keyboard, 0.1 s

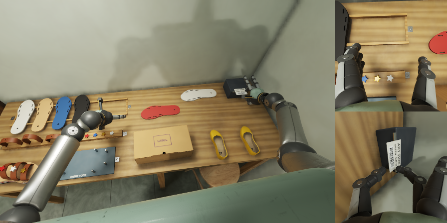R 480 745 630, -6 66 75, -6 -75 66, 22, tips 0 -21 145, 23 102 130, 0 19 147, -23 100 131. L -313 729 457, -5 81 58, 100 4 2, 126, tips 0 76 145, 23 -74 147, 0 -74 147, -23 -74 146. Base. Head -10 56. Camera 1630, 0 83 56, 100 0 0

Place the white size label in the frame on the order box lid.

R> x4 thumb 0 3 0 middle 0 -4 0 ring 0 -1 1
